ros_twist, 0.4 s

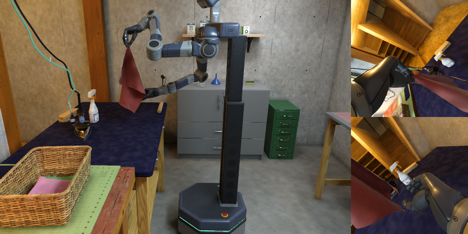R 519 -86 1032, 55 79 -27, 82 -57 0, 32, tips 15 24 124, 21 71 125, 4 71 125, -13 72 121, -28 74 109. L 573 26 1392, 26 32 -91, -96 14 -23, 0, tips 15 -41 126, 22 -51 126, 4 -48 126, -13 -47 122, -27 -48 109. Base. Camera 215 1794 1511, 3 -95 -32, -100 -3 0

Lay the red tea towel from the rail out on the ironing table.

right_twist: {linear: {x: 0.042, y: 0.058, z: -0.009}, angular: {x: 0.00, y: -0.01, z: -0.32}}
right_gripper: {position: 0.029}
right_thumb: {thumb_x: 0.000, thumb_y: 0.003, thumb_z: 0.001}
right_index: {index_x: 0.000, index_y: -0.002, index_z: 0.000}
right_middle: {middle_x: 0.000, middle_y: -0.002, middle_z: 0.000}
right_ring: {ring_x: 0.000, ring_y: -0.004, ring_z: 0.000}
right_little: {little_x: 0.000, little_y: -0.005, little_z: 0.000}
left_twist: {linear: {x: 0.001, y: 0.001, z: 0.000}, angular: {x: 0.00, y: 0.00, z: 0.00}}
left_gripper: {position: 0.000}
left_thumb: {thumb_x: 0.000, thumb_y: 0.000, thumb_z: 0.000}
left_index: {index_x: 0.000, index_y: 0.000, index_z: 0.000}
left_middle: {middle_x: 0.000, middle_y: 0.000, middle_z: 0.000}
left_ring: {ring_x: 0.000, ring_y: 0.000, ring_z: 0.000}
left_little: {little_x: 0.000, little_y: 0.000, little_z: 0.000}
cmd_vel: {linear: {x: 0.000, y: 0.000}, angular: {z: 0.000}}
